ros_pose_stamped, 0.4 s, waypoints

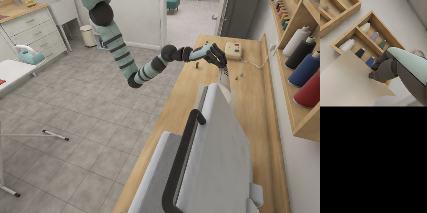R -402 469 1218, -57 66 -49, -37 33 87, 0, tips 15 39 125, 21 50 126, 5 48 126, -11 47 122, -28 48 110. Base. Camera 44 938 1592, -23 -66 -72, -93 36 -4
pose: {position: {x: -0.4021, y: 0.4693, z: 1.2179}, orientation: {x: 0.328, y: -0.800, z: -0.477, w: 0.160}}
gripper: {position: 0.0000}
thumb: {thumb_x: 0.0147, thumb_y: 0.0392, thumb_z: 0.1251}
index: {index_x: 0.0207, index_y: 0.0503, index_z: 0.1255}
middle: {middle_x: 0.0050, middle_y: 0.0483, middle_z: 0.1260}
ring: {ring_x: -0.0108, ring_y: 0.0473, ring_z: 0.1219}
little: {little_x: -0.0283, little_y: 0.0481, little_z: 0.1096}
base: {forward: 0.0000, left: 0.0000, turn_left: 0.000}

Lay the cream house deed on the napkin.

pose: {position: {x: -0.5430, y: 0.4278, z: 1.2002}, orientation: {x: 0.353, y: -0.808, z: -0.434, w: 0.184}}
thumb: {thumb_x: 0.0159, thumb_y: 0.0547, thumb_z: 0.1198}
index: {index_x: 0.0197, index_y: 0.0410, index_z: 0.1218}
middle: {middle_x: 0.0050, middle_y: 0.0445, middle_z: 0.1244}
ring: {ring_x: -0.0113, ring_y: 0.0477, ring_z: 0.1218}
base: {forward: 0.0001, left: -0.0001, turn_left: 0.000}
